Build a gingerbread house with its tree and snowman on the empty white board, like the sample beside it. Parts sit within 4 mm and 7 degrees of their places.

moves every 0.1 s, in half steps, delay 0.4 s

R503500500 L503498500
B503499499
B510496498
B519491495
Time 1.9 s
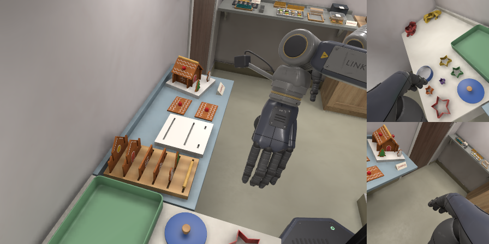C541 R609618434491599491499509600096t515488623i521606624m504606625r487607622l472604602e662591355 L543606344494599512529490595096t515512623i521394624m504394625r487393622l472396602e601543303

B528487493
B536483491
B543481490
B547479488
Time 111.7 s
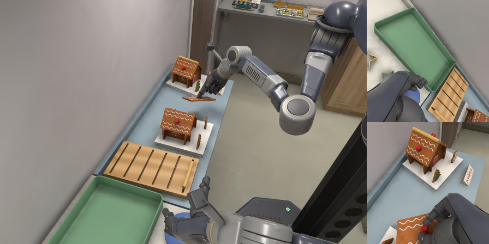C541 R522653468443576469514546588006t515530624i516558626m506544566r491541559l479541554e586614392 L508625329495537593569434530096t515512623i521394624m504394625r487393622l472396602e605606275

R475492469484530492500
R479492473485528493500
R483494476485526493500
R487498478487524495500
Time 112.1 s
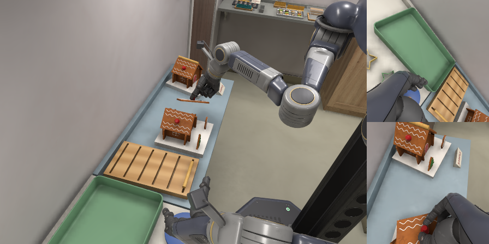C541 R516651460441577474538555575006t515530624i516558626m506544566r491541559l479541554e583604390 L508625329495537593569434530096t515512623i521394624m504394625r487393622l472396602e605606275

R487502482487522495500
R491504487488520494500
R495506489489516495500t502507499m500500501r499501501
R497508490493510497500
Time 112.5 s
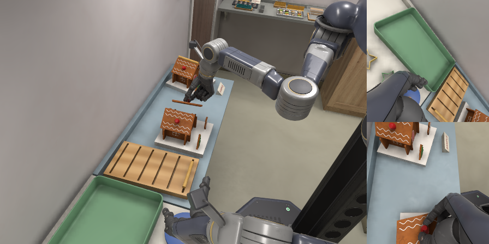C541 R511649454441577478555559559006t515530624i516558626m506544566r491541559l479541554e579598390 L508625329495537593569434530096t515512623i521394624m504394625r487393622l472396602e605606275

R499510488497506500500
R500508493
R502502499
hold
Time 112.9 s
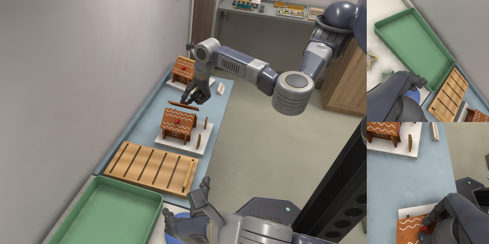C541 R509651451441578480565561545006t516530625i516558626m506544567r490541559l479541554e576595392 L508625329495537593569434530096t515512623i521394624m504394625r487393622l472396602e605606275

hold
R502500499500496500500
R501502494502494499500
R501506494502494499500
R502506499
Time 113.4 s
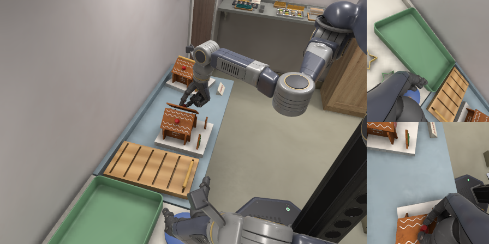C541 R508652449440578481566561544006t516531625i516558626m506544567r490542560l479541554e577596392 L508625329495537593569434530096t515512623i521394624m504394625r487393622l472396602e605606275

R501506502500498500500
R500504500
hold
hold
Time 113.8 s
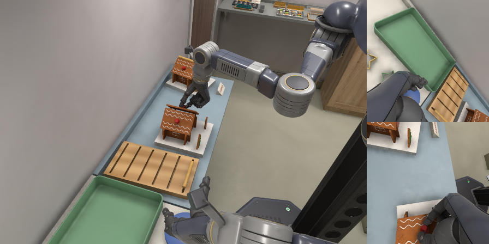C541 R508653448442578479564560547006t516531625i516558626m506544567r490542560l479541554e577596391 L508625329495537593569434530096t515512623i521394624m504394625r487393622l472396602e605606275

R504500502
Rt500507498
hold
hold
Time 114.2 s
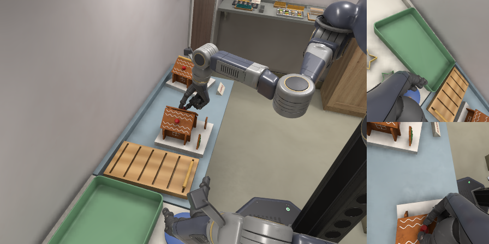C541 R508654448442579479564560547006t516531625i516558626m506544567r490542560l479541554e577597391 L508625329495537593569434530096t515512623i521394624m504394625r487393622l472396602e605606275

Rt500504499i500497499
Rt501500500i500499500
Rt500498500i500501500
Rt500497500i500502500
Rt500496500i500504500
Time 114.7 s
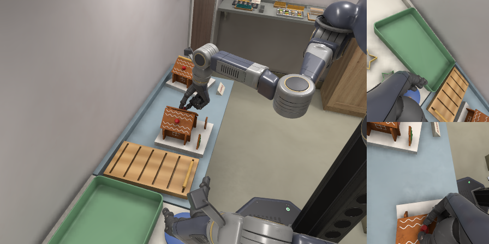C541 R508654448442579479564560547006t516531625i516559626m506544567r490542560l479541554e577597391 L508625329495537593569434530096t515512623i521394624m504394625r487393622l472396602e605606275

Rt500495500i499509499m500500502r500500502l500499501
Rt499498500i499507499m500499503r500498503
Rm500499504r500499505l500500503
Rt499501500i500501500m500499504r500499503
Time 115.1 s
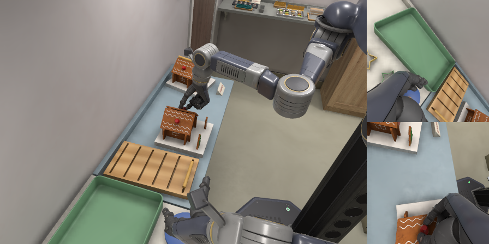C541 R508654448442579479564560547009t516528625i516561626m506544567r490542560l479541554e577597391 L508625329495537593569434530096t515512623i521394624m504394625r487393622l472396602e605606275

Rm500500502r500500502l500500503
Rm500500502r500500502
Ri500499500m500501502
hold
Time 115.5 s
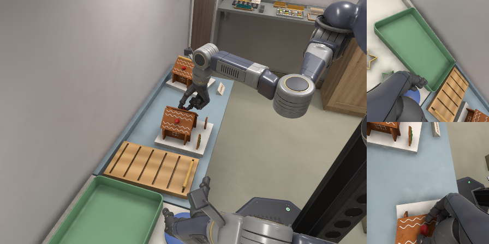C541 R508654448442579479564560547015t515525625i515568625m506543571r490540564l478540556e577597391 L508625329495537593569434530096t515512623i521394624m504394625r487393622l472396602e605606275

Rl501499501
hold
R505494504
R511486505e500488497
R515478504500496500500e504486495
R518474502503490500500e509488491
R515472494507484503500
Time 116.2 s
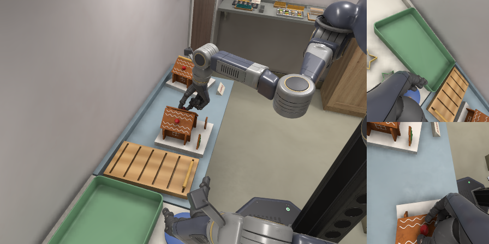C541 R508654448442579479564560547015t515526625i515568625m506544574r490540566l479539559e577597391 L508625329495537593569434530096t515512623i521394624m504394625r487393622l472396602e605606275

R509472481510476503500
R506472471511470502500
R506474467511470502500
R503476463511470502500
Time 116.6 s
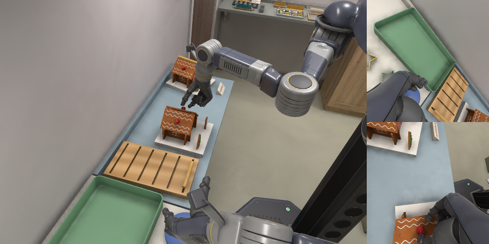C541 R511650448443579477562560550015t515526625i515568625m506544574r490540566l479539559e579594390 L508625329495537593569434530096t515512623i521394624m504394625r487393622l472396602e605606275

R502478464511468502500
R502484469510470503500
R503492476510474503500e525504490
R503496483507480503500
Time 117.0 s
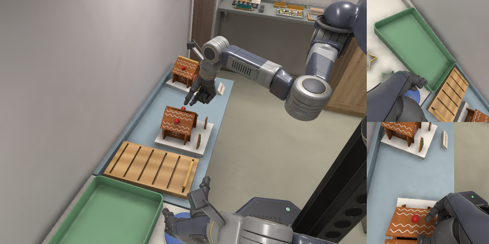C541 R512644442447580472549556566015t515526625i515568625m506544574r490540566l479539559e585595386 L508625329495537593569434530096t515512623i521394624m504394625r487393622l472396602e605606275

R501500492504486502500
hold
R501502502500498500500
hold
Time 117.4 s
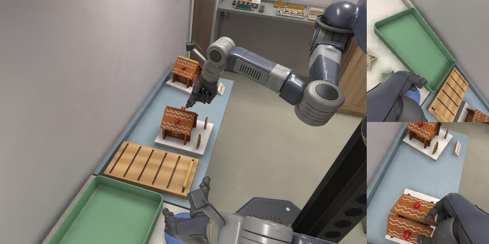C541 R512641434452581467532551580015t515526625i515568625m506544574r490540566l479539559e592596383 L508625329495537593569434530096t515512623i521394624m504394625r487393622l472396602e605606275

hold
hold
Rt500499500i500502501
Rt500491501i499511502
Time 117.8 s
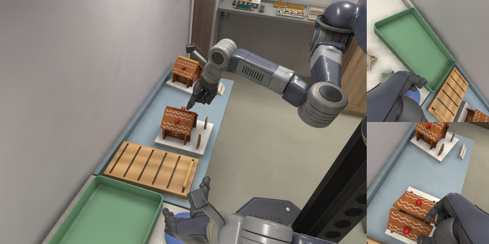C541 R512641433454582466526549583015t515526625i515568625m506544574r490540566l479539559e593597383 L508625329495537593569434530096t515512623i521394624m504394625r487393622l472396602e605606275

Rt500478501i499524501
Rt500468499i500530498
Rt500473498i501525497
Rt500483497i501514497
hold
Rt500497499
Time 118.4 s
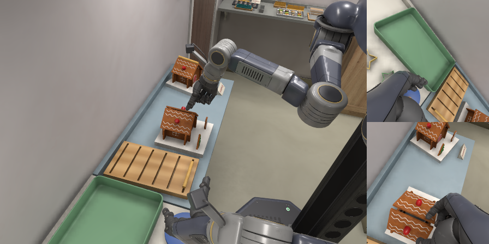C541 R512641433454582466526549583031t515516626i515580627m506544574r490540566l479539559e593597383 L508625329495537593569434530096t515512623i521394624m504394625r487393622l472396602e605606275

hold
R503496500501498502500t500512501i500492501
R503492500503494500500t500516500i500489501
R502488499506488501500t500514498i500487501
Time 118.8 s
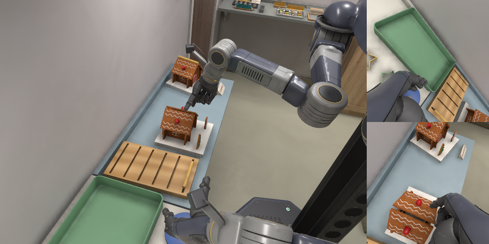C541 R512641433454582466526549583071t515489623i515605624m506544574r490540566l479539559e593597383 L508625329495537593569434530096t515512623i521394624m504394625r487393622l472396602e605606275

R501486494507480503500t500510492i500486491
R502490486510474503500t501512485i500486486
R502494479511472502500t501510486i501489484
R500500473511468502500t501511490i501491490e523508494
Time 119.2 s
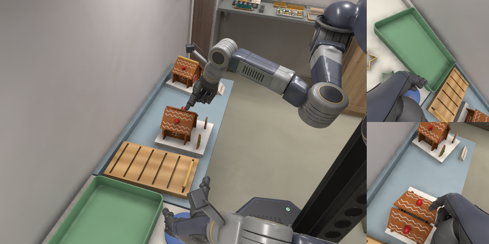C541 R512640433455582466523548585053t515501624i515596625m506544574r490540566l479539559e593597382 L508625329495537593569434530096t515512623i521394624m504394625r487393622l472396602e605606275

R500506468510466503500t501510496i501490496
R502512464512468504500t500507498i500494499
R502516462512468504500t500502499i501495500
R501518460512466504500i501496500
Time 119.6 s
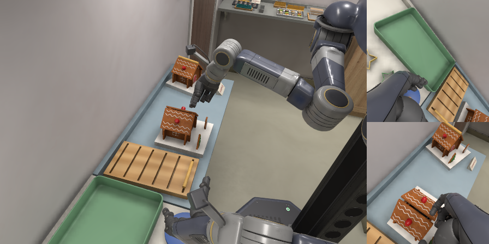C541 R512638429461584463505542591030t516515609i516578610m506544574r490540566l479539559e597599382 L508625329495537593569434530096t515512623i521394624m504394625r487393622l472396602e605606275

R501520460512466504500t500500501i500497500
R500522458512466504500t501503500e527518500
R500524458510468503500t501504500
R501524457511468502500t500501499i500498499
